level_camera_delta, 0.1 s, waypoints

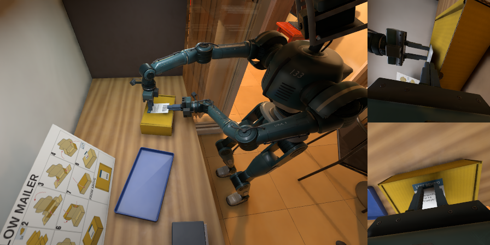R -139 652 700, 0 100 -1, 5 1 100, 27. L -38 652 694, -99 14 5, 14 99 0, 0. Base. Camera 743, 4 74 67, 100 -6 0

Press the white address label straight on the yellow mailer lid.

R500508500500500500500 L500499500500500500500 B500500500
